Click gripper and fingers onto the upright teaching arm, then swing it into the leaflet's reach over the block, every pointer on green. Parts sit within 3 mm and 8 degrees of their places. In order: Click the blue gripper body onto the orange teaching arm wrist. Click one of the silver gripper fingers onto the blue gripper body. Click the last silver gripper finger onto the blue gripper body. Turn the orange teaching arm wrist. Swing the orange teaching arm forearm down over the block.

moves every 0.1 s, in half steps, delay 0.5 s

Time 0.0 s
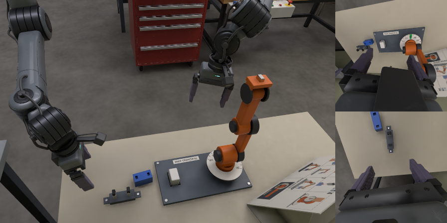C545 R449654339518598503532497405094e403580415 L538629393489599490599510492094e584539459

hold
B497500506
B490498521
B482496538
B475495552
B473494557
B475495553
B480496541
B489498523
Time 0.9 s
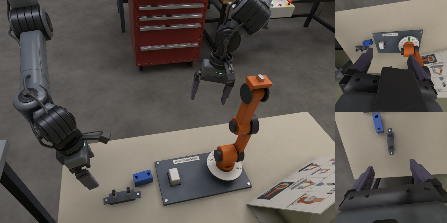C545 R455654342518598504537497407094e404580416 L540629402489599490599510498094e582539471

B497499511
B501500514
B501500528
B500500544
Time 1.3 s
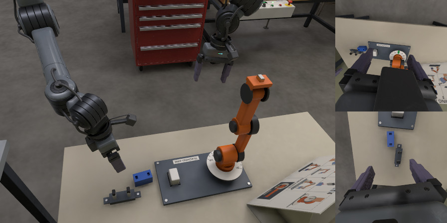C545 R469654356517598507551497414094e408580420 L544629428491599488599510514094e575539502

B500500556
B500500564
B500500569
B500500570
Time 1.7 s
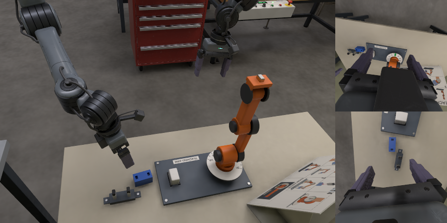C545 R475654357516598507556497417094e411580419 L546629434492599487598510519094e573539510

B500500567
B500500559
B500500548
B500500536
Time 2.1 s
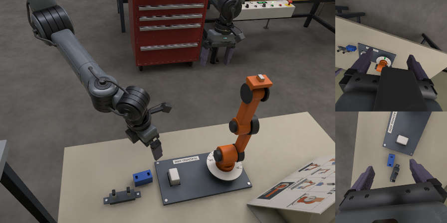C545 R497654366515598510570497429094e423580415 L553629455494599486592510537094e565539534

B500500521
hold
hold
R494500496496486497500 L500492491492486502500 B500500500
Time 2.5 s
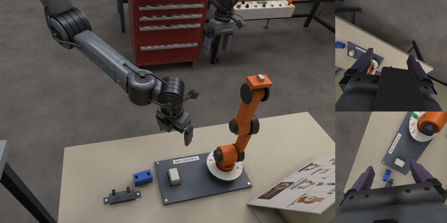C545 R517654379512598513582497443094e435580413 L556629476497599485584510553094e553539556

R489500496491468495500 L501480484485470505500
R484500495487450495500 L502470477478456509500
R481498489484438495500 L504462467470444512500
R478498487481430494500 L504456462465436520500
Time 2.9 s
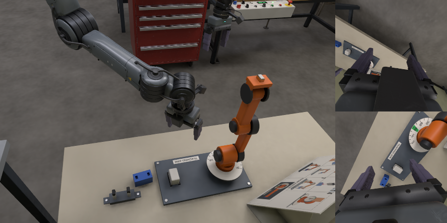C545 R521654382512598513584497446094e437580413 L556629480497599485582511556094e550539561

R476500487481424494500 L503452461461434524500
R476500487480422496500e469494451 L505450460459434529500
R475498486479422497500 L505448460457436535500
R475498486479422499500 L505446460457440539500
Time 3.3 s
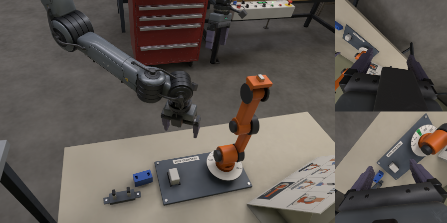C545 R518654380512599508597490479094e433581409 L556623475499595469559526576094e547536567

R476498487481422503500 L503448461458444545500
R478498487479424504500 L505448462457448548500
R475498486479424504500 L505448462456452551500
R474498488480422505500 L502446463458456554500
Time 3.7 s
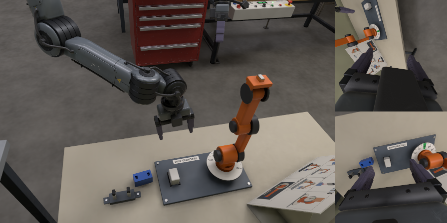C545 R513653378513599501594488531094e427580402 L557613467502584445516554583094e544531575

R476498487479422508500 L502446463458460559500
R478498487478424511500 L505446464455464562500
R474500488478424511500 L505446464455470562500
R473498486479424512500 L503446465456476564500
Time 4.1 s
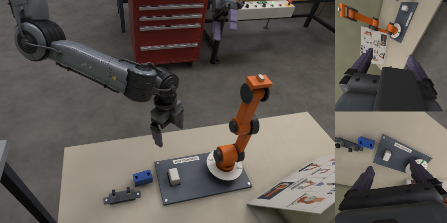C545 R507653375514599492554500584094e419576388 L558600458505560420456573552094e540528581

R475498486478424515500 L502446468456480564500
R478498487477424516500e497464454 L504450471460486558500
R476498487478424518500 L502460477465492551500e485538487
R473498486478426520500 L503470483474496537500e489528487
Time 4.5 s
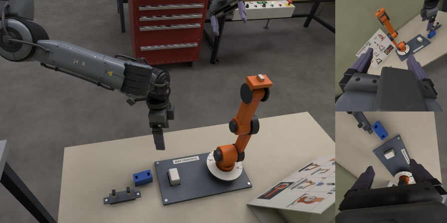C545 R502653372514598485504515599094e416572379 L559590451507537407420557517094e537531582

R476498487479426521500 L501480488483498524500e489522492
R476498487478426522500 L500492496492500511500e494512496
R476496487478426524500 Le497504499
R474498488478426527500 L500500500500500500500
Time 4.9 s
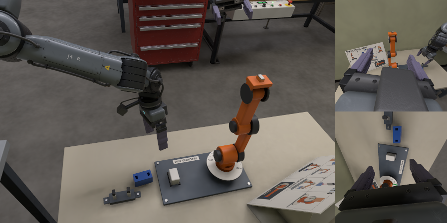C545 R496652369515596475441529576094e413562367 L559578444509507401401512492094e532542580

R476498487478428527500
R479498488481436525500 L500500500
R482498491484448521500
R486498494488462517500
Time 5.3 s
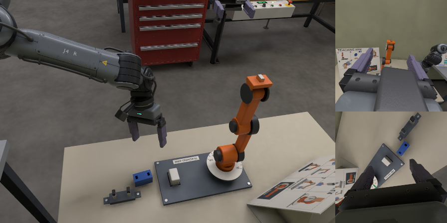C545 R491652366515594468409526533094e413557361 L560575442509500400400500491094e531545579

R492498497492476511500
R496500497496488504500
hold
R500500500
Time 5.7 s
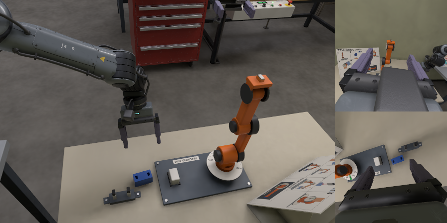C545 R486651364515591462402508481094e415550356 L560575442510500400400500490094e530545579

hold
hold
hold
R500504500 L500504500
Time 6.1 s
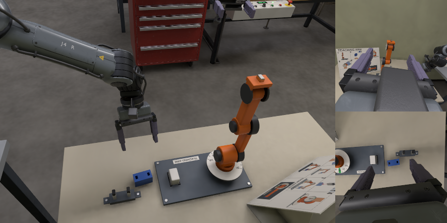C545 R484651363515590459406500465094e416547354 L560575442509500400400500491094e530545579

R500512500e502512499 L500512500e500512500
R500524500e502524499 L500524500e501526502
R498536501e502536499 L500534500e500536500
R500544500e501542502 L500544500e499542498
R500550500e504544503 L500552500e498546496
R500546500e503542501 L500548500e499544498
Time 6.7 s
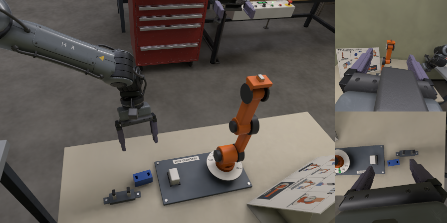C545 R484652363515590459406500465094e416548354 L560576442509500400400500491094e530546578

R500540500e500542500 L500540500e500542500
R502542499e500544500 L500542500e500542500
R500544500e500544500 L500544500e500542500
R498542501e500542500 L500542500e500542500
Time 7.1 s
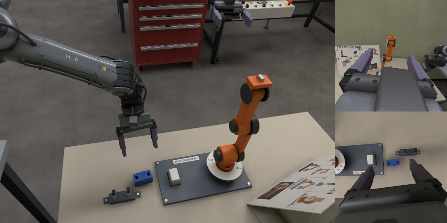C545 R484662363515590459406500465094e417557355 L560586442509500400400500491094e530555578

R500540500e500542500 L500540500e500540500
R500538500e500540500 L500538500e500540500
R500540500e500540500 L500540500e500540500
R500540500e500540500 L500542500e500540500
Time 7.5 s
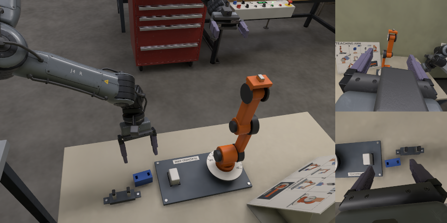C545 R485670363515590459406500465094e417564355 L560594442509500400400500491094e530562578

R500542500e500542500 L500540500e500540500
R500540500e500542500 L500540500e500542500
R500536500e499540498 L500536500e501538502
R499524498e496534497 L500526500e504532503
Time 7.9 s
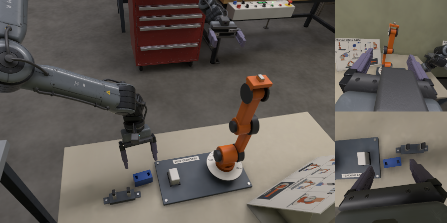C545 R484680363515590459406500465094e417575355 L560604442509500400400500491094e530573578

R500512500e497520499
L500502500
hold
R500502500
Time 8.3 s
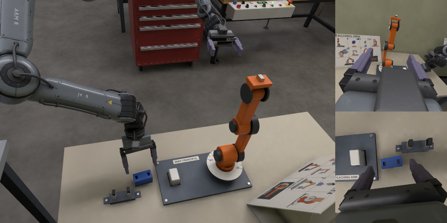C545 R484689363515590459406500465094e417585355 L559613442509500400400500491094e530582578

hold
hold
R503510496
R505524491501500502500
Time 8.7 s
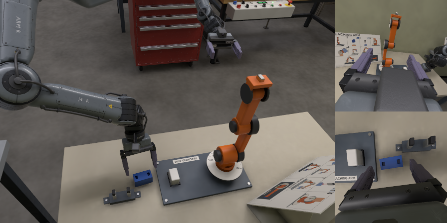C545 R484690363515590459406500465094e416587354 L560614442510500400400500490094e531584579

R505534487
R504536485
R503530487500502500500
R503520492
R503510496
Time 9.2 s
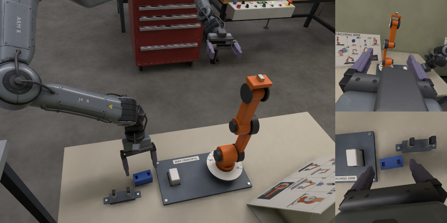C545 R485692363515590459406500465094e417588355 L560615442509500400400500491094e530584579

R502504499
hold
R500500500500500500460
R500500500500500500460
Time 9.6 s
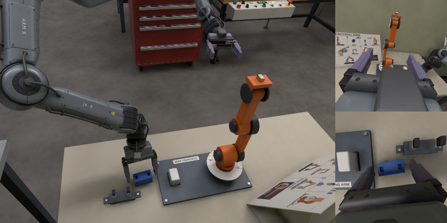C545 R486699360514590459406499466094e420589356 L560615442510500400400500490094e530584579

R499500498500500500460
hold
R500500500500500500460
R500500500500500500490
R501500502500500500490
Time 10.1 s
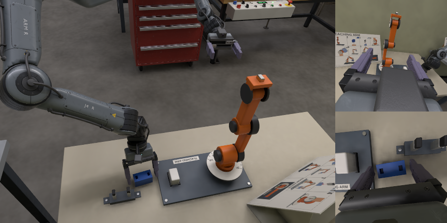C545 R486700360514590459406499466094e420590357 L560615442509500400400500491094e530584579

R500500500500500500490
hold
hold
R500500500
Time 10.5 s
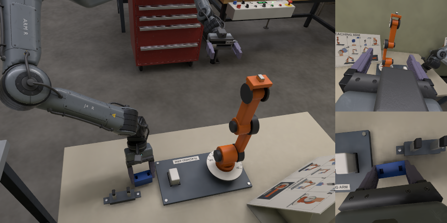C545 R486700359514590459406499466068e420590357 L560615442509500400400500491094e530584579

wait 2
R500484500
R500466500500498500500
R504446498500496500500
R509430500500494500500
R521414503500488500500
R530406503500480500500
R538404504500474500500
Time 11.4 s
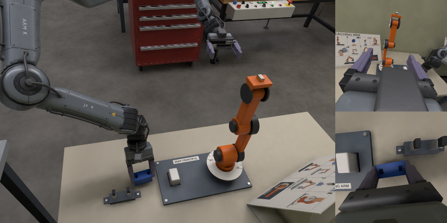C545 R486698360514590459406500466067e419589356 L560615442509500400400500491094e530584579

R544406507501470502500
R546406506501470502500e520460481
R546406506500468500500e520456481
R544406507500468500500
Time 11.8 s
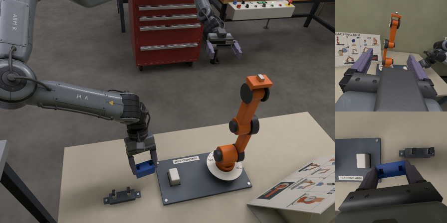C545 R490678360519590461410500457067e416582351 L560615442509500400400500491094e530584579

R545406509500468500500
R545408509500468500500
R546406508500468500500
R545406509500468500500e527434487
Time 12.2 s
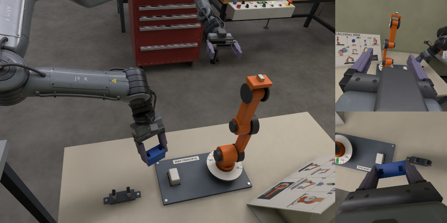C545 R499658362527590467422500437067e418573347 L560615442509500400400500491094e531584579

R545406509500470500500e528416484
R544406507500470500500e526414489
R542406508501468502500e521416492
R542406508501468502500e521418496
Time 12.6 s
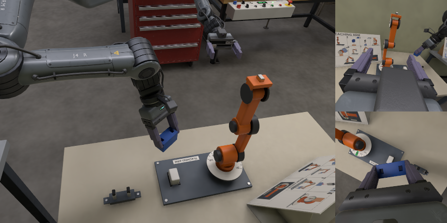C545 R509637364535590474440500420067e422565344 L560615442509500400400500491094e531584579

R544406507500468500500e517428503
R544406507502468499500e516432505
R542406508502468499500e518436509
R545406509500468500500
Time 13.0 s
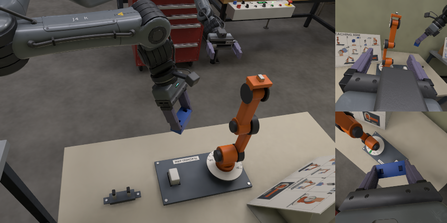C545 R518616366539590483461500408067e428546342 L560615442509500400400500491094e530584579

R548412512500468500500e531446518
R561422510500466500500e538442523
R571440507500466500500e550452529
R571464507500472500500e557476530
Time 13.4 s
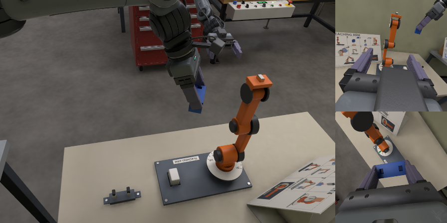C545 R528595367542590494485500401067e432531343 L560614442509500400400500491094e530584578

R566486507499478498500e554492527
R549500505499484498500
R530504503499490498500
R513504500
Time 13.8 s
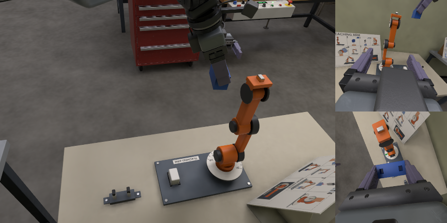C545 R541579370542591505510500401067e441519348 L560615442510500400400500490094e530584579

hold
hold
hold
R515500504
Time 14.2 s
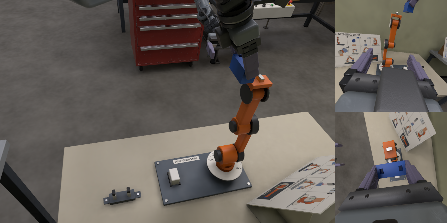C545 R551577371542590510523500403067e449518353 L560614442510500400400500490094e531584579

R533500508
R549502514502500499500
R554502514
R543502510
R528500506499502498500
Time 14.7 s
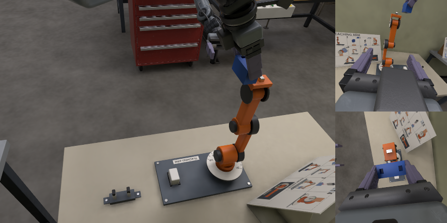C545 R553578371542590510523500403067e452519354 L559615442509500400400500491094e531584579

R513504503
R503506501
R500508500
R500508500
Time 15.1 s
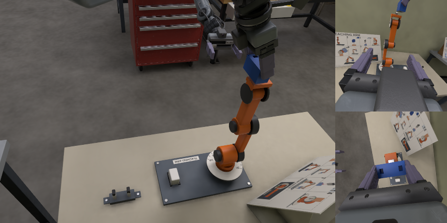C545 R563578374542590511524501403067e461519360 L560615442510500400400500490094e531584579

R500510500
R500508500
R500506500
hold
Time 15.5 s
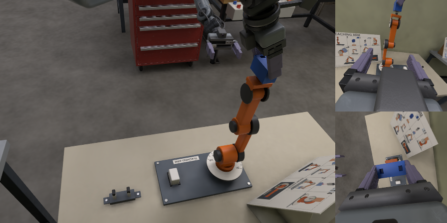C545 R565579374543590510523500403067e462519361 L560615442509500400400500491094e531584579

hold
hold
R500506500
R498512501501500502500
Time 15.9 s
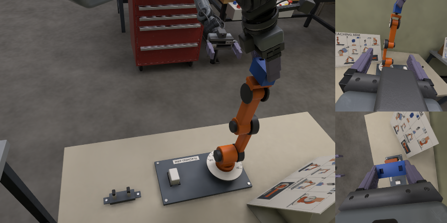C545 R565581374542590510523500403067e462520361 L560615442509500400400500491094e531584579

R497516499
R496518500499500503500
R493522499
R493526499500500504500
hold
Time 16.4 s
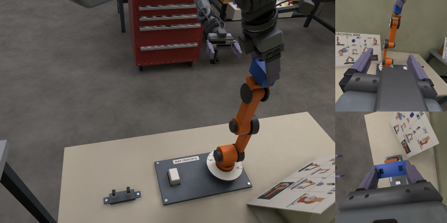C545 R565582374543590510523500403067e462521361 L560615442509500400400500491094e531584579

hold
R496512502501500502500
R499502503500500500500
R499500503
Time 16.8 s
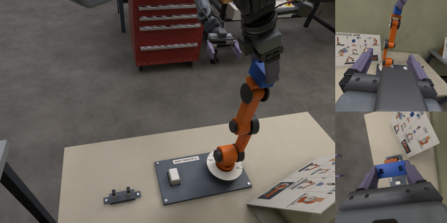C545 R565583374543590510523500403067e462521360 L560614442509500400400500491094e531584579

hold
hold
R501494502502500499500
R501492502
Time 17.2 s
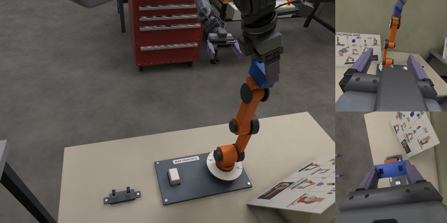C545 R565583374542590510523500403067e462521360 L560615442509500400400500491094e531584579

R503490501
hold
hold
hold
hold
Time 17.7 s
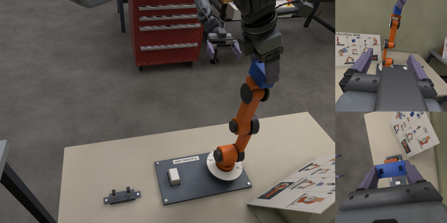C545 R565583374542590510523500403067e462521361 L560615442509500400400500491094e531584579

R501494502
R501498502502500499526
R500500500
hold
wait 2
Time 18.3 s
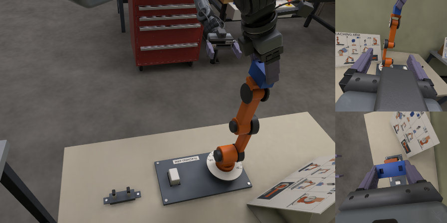C545 R565583374542590510523500403067e462521361 L559615442509500400400500491094e531584579

R498502501
R498502501
hold
hold
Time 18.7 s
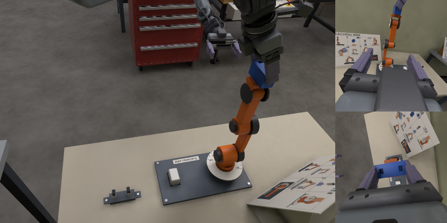C545 R565582374543590510523500403081e462521361 L560615442509500400400500491094e531584579

R495484498
R487464495
R471450492498504501500
R451450486498508501500
R427464478500514500500
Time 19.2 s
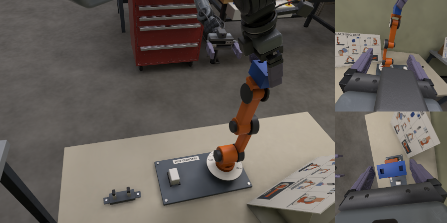C545 R565582374543590511523501403093e462521360 L560615442509500400400500491094e531584579

R407490470500522500460e412490452
R400512469500528500460e408500454
R402528473501530502460e412516459
R411548477501532502500e425528466
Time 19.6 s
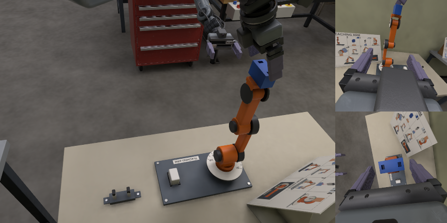C545 R561574373543590509521500402093e456516358 L560615442509500400400500491094e531584579

R420566482500534500500e436530474
R431580487500534500460
R439586490500534500468
R442592491500536500500
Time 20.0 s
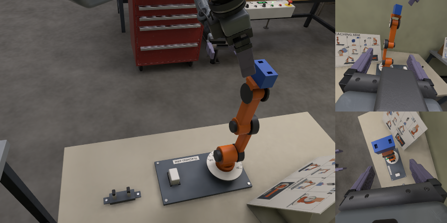C545 R543572367544590502506500400093e441516350 L559615442509500400400500491094e531584579

R443592493500536500500
R443592493498534501500
R443592493498534501500
R443592493500534500500e491534495
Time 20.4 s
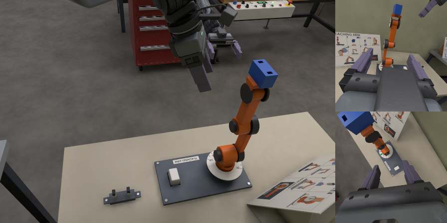C545 R525586363544590492481500402054e427522343 L559615442509500400400500491094e531584579

R443592493500534500500
R443592493500536500500
R441590494500536500500
R441590494500534500500
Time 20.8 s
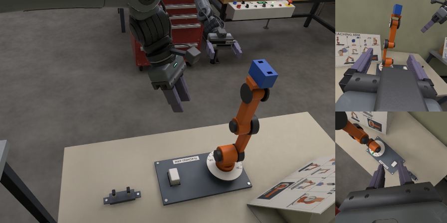C545 R513606361540590480455500411036e422532341 L560615442509500400400500491094e531584579

R441592494498534501500
R443592493498534501500
R444590494499534498500e499544507
R441590494499534498500e500542509
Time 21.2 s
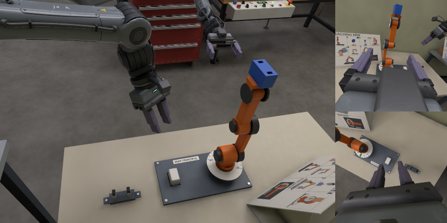C545 R500626359533590470433500426036e420541340 L560615442509500400400500491094e531584579

R443592493500534500500
R450596489500530500500
R462594481500524500500
R477584476500516500500
